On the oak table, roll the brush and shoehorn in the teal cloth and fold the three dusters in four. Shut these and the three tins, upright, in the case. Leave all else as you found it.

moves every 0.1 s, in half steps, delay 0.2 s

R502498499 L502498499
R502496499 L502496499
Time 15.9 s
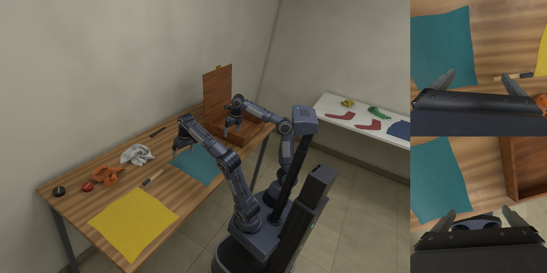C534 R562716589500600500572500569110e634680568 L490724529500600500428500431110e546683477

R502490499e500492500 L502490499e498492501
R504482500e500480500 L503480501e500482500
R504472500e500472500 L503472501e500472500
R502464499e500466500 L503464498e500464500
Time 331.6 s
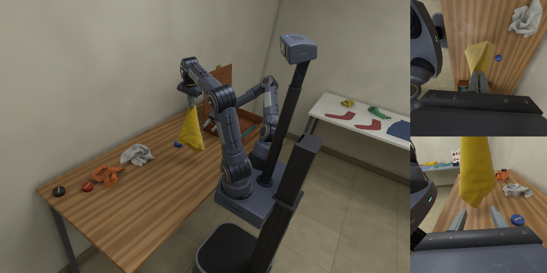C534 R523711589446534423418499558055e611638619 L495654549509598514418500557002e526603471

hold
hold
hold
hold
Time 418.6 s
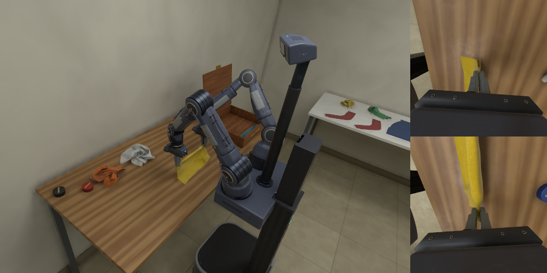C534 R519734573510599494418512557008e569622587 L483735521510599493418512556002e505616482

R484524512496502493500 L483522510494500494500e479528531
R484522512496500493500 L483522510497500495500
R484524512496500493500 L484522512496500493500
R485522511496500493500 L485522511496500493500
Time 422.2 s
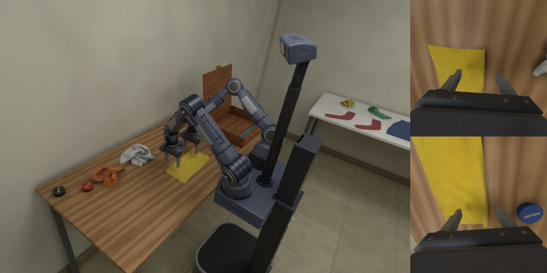C534 R499748575504600497418505557080e554635586 L475748539505600497418506557079e498628498

R498526497 L505526504
R500514496502500503500 L503516501502500503500
R502504499501500502500
hold
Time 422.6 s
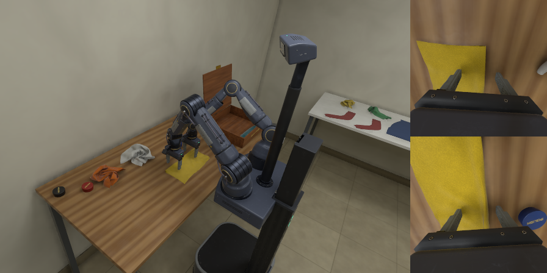C534 R499753573500600499418501557080e551637583 L476753540501600500418501558079e498630501

L503498501
hold
R502500499
R502502499 L502500499
R502502499 L502502499
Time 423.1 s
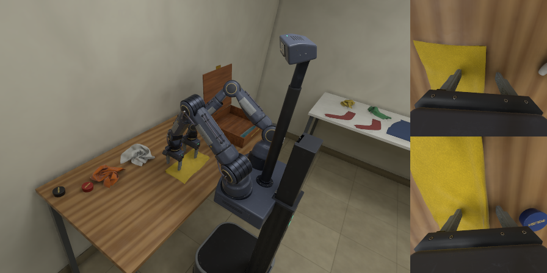C534 R499754573500600500418500557080e550637583 L476754540500600500418500557079e498630502

R502502499 L502504499
hold
R502502499 L502502499
R499502503 L498502501
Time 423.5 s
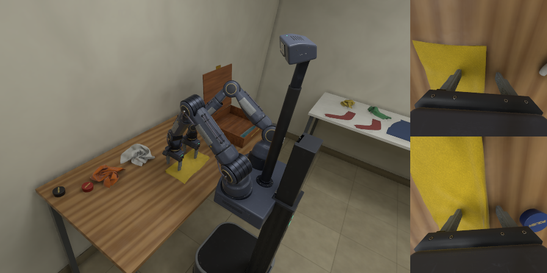C534 R499755573500600500418500557080e550637583 L476755540500600500418500558079e498631502

R496502505 L495502503
R494502506 L494502506
R493502504 L494502506
R493502504 L494502506
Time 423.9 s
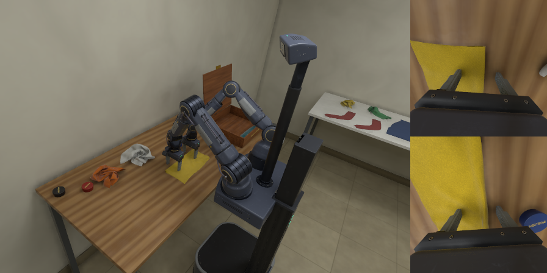C534 R498755573500600500418500557080e550638583 L475755541500600500418500557079e498632502

R493502504 L493502504
R494502506 L493502504
R494504506 L493504504
R494502506 L492502507
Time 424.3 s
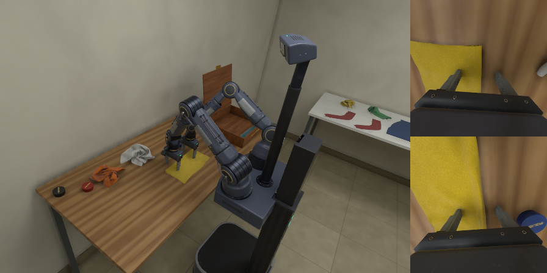C534 R496756575500600500418500557080e549640584 L474756542500600500418500558080e497633503

R491502505 L492502507
R491502505 L491502505
R494502506 L493502504
R498502504 L497502502
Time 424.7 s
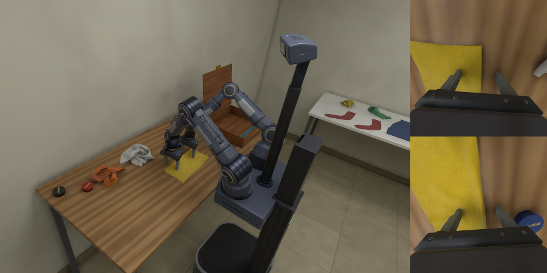C534 R495756576500600499418501557080e548641584 L472756543501600500418501557080e496634503

hold
L500502500
hold
R500500500501500502497 L500500500500500500497
R502490499 L500490500
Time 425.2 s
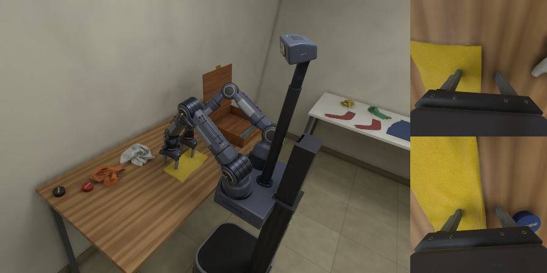C534 R494756576500600499418501557080e548641585 L471756544501600500418501557080e496635503

R505478497501500502495 L502478499501500502495
R509468495 L503468498
R510468494500502500500 L503468498500502500500
R512476489500514500500 L504476502499514498500
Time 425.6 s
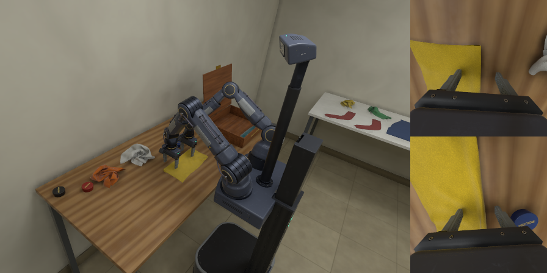C534 R494753576500600500418500557075e549640585 L471753544500600500418500557075e496633502

R517484481501528502500 L504482507500528496500
R521486476501534502500 L504486507499534494500
R522486478500536500497 L505486504499536494500
R522486478500536500500 L506486506499536494497
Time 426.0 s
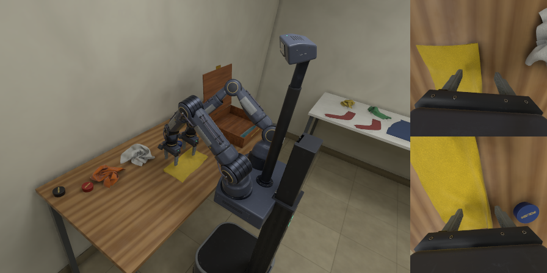C534 R497748573499600500428499570075e552633581 L472748545503600499429503570075e496631499

R522486478501536502500 L507486508499534494500
R521486476501536502500 L506486506499534494500
R522486478500534500500 L504486507499536494496
R522486478500534500500 L504486507499534494500
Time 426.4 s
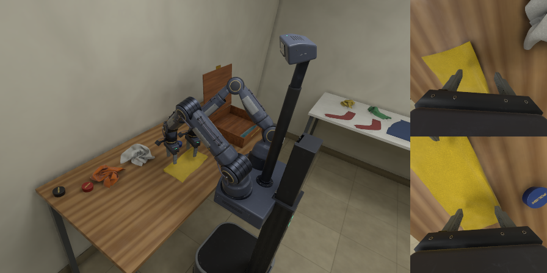C534 R501746568498600501450498586072e554628575 L472745546507600497449506586075e494633497

R522486478500536500500 L506486506499534494500
R521486476501536502500 L506486506499534494500
R520488479501534502500 L506488506500534496500
R515494478500534500497 L509494508500534493500
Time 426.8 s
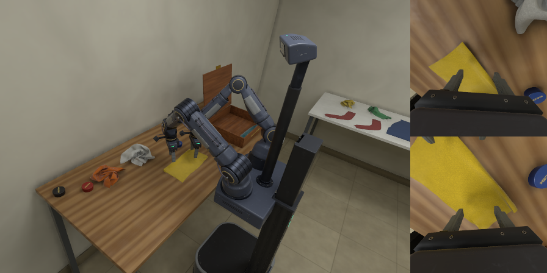C534 R505743564498600501471498596072e555624571 L473743548510599494470509595071e493634497

R507498475498534501500 L513500514502534492500
R502502476498534501500 L515502514504534491500
R502504476499536503500 L515502514504536491500
R502504476501534502500 L515502514502534492500
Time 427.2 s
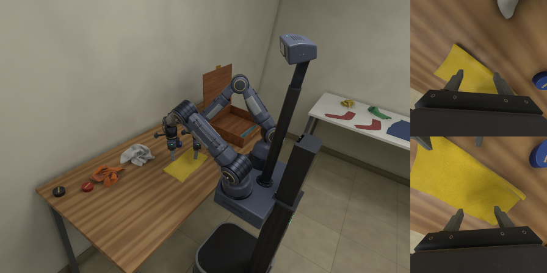C534 R507742559498600501496498600072e556622565 L475742550514599492496509600071e491636497

R502502476500534500500 L517504513502534492500
R500502477498534501500 L515502514502534492500
R500502477499534503500 L515502514504534491500
R503504477501534502500 L515502514504532491500
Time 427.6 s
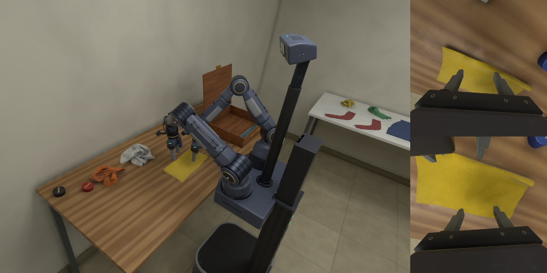C534 R507743554498600502522499597069e555621558 L478743553518598489523506597071e489640498

R502504476500536500500 L517504513502534492500
R502502476498536501500 L515504514502534492500
R501502478499532503500 L514502513502532492500
R504502486501520502500 L508500507501520495500
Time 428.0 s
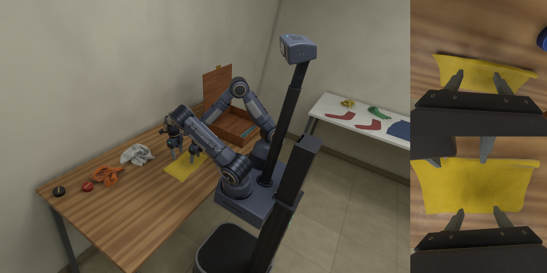C534 R507744549497600503547499588069e554621551 L481744556521597486546502589071e488644500

hold
R502498499
L503500501
hold
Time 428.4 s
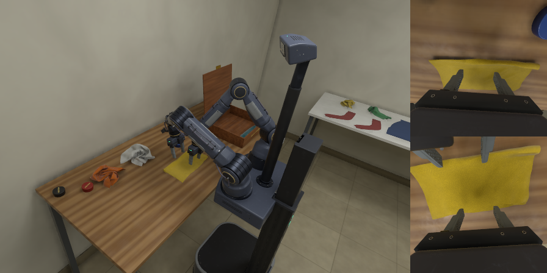C534 R507744547497600503557499582069e554621547 L482744557523596484557500582071e487647502

hold
R502508499498500501500 L505506501
R501518497497500499500 L511516503
R501522497 L512522505
R501522497499500498500 L512520505
R501522497 L512520505
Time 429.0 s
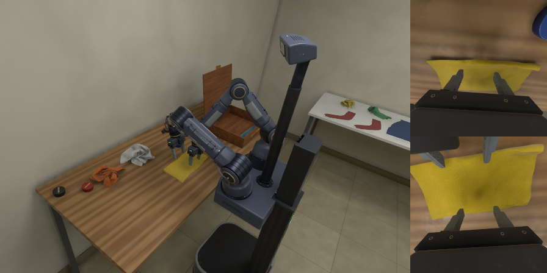C534 R507746546497600502557500582069e552623548 L483746558523596485557500582071e487648503

R501520497497500499500 L511520503
R501520497 L511520503501502502500
R501520497 L511518503
R501512497 L508512502500500500500
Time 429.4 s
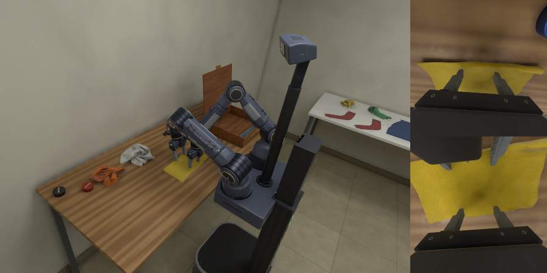C534 R506751546498600501557500582069e549626548 L485751559523596484557500582071e487650505

hold
R502498499500500500500
R503498501
hold
